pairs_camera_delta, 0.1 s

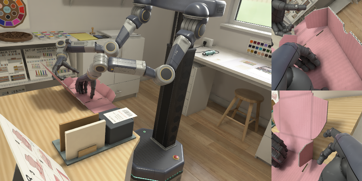R -381 -77 1265, 61 78 -14, -57 31 -76, 96, tips 17 -32 113, 21 130 107, 4 65 125, -11 43 100, -21 42 101. L -249 16 1182, -13 90 41, 66 39 -64, 47, tips 16 -14 124, 21 -76 125, 4 -77 125, -12 -79 122, -28 -80 109. Base. Camera 1389, 10 -90 -43

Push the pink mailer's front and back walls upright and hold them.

R: position x=+10 y=+17 z=-11 rotation rx=+2.1 ry=-1.9 rz=-3.7 thumb thumb_x=+0 thumb_y=+0 thumb_z=+0 index index_x=+0 index_y=+0 index_z=+0 middle middle_x=+0 middle_y=+0 middle_z=+0 ring ring_x=+1 ring_y=-7 ring_z=-8 little little_x=+3 little_y=-8 little_z=-7 | L: position x=+0 y=+10 z=+4 rotation rx=+0.0 ry=+0.0 rz=-0.2 grip=-4 thumb thumb_x=+0 thumb_y=-3 thumb_z=+0 index index_x=-1 index_y=+0 index_z=+0 middle middle_x=+0 middle_y=+1 middle_z=+0 ring ring_x=+0 ring_y=+0 ring_z=+0 little little_x=+0 little_y=+0 little_z=+0 | base forward=+0 left=+0 turn_left=+0.0
